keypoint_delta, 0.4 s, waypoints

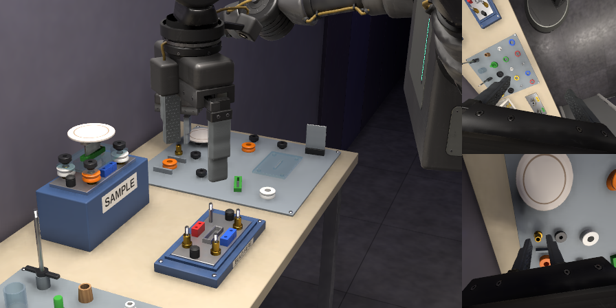R -122 683 1634, 0 100 0, 97 0 -25, 29. L -40 328 748, 0 100 0, 49 0 -87, 110. Camera 728, 1 41 91, 100 -1 0

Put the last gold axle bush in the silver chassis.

R498524501499500499499500499 L500500500
